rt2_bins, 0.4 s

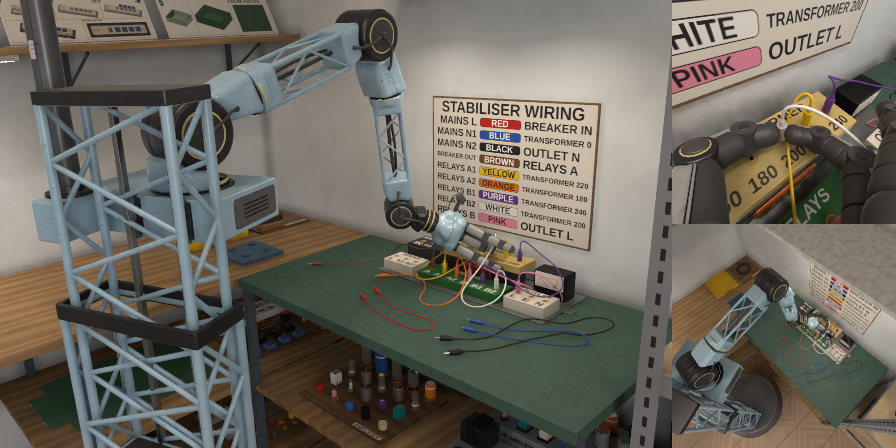R 747 -424 941, 46 -78 -42, -86 -51 0, 4, tips 0 -16 159, 30 107 170, 0 10 160, -30 107 170. Camera -857 -792 1505, 85 45 -29, 45 -89 -5

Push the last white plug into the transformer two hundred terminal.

0 132 123 127 145 145 129 228 128 124 129 128 135 123 128 134 130 128 140 117
